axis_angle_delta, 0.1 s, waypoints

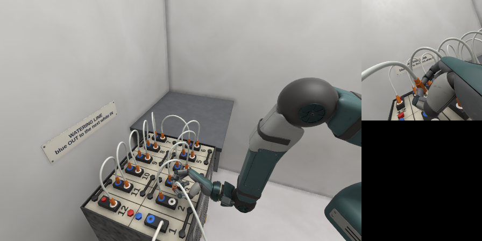R 318 560 969, -9 96 -27, 91 19 37, 2, tips 18 35 107, 18 57 108, 7 45 63. Base. Camera -50 584 1479, 83 -13 -54, -16 -99 -1

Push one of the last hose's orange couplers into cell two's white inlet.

position: 0.0 0.0 0.1; rotation: -0.92 -0.10 -0.38 0.1; gripper: 0.0; thumb: 0.4 2.7 -1.9; index: 0.7 -2.5 -1.9; middle: 0.0 0.0 0.0
base: 0.0 0.0 -0.1
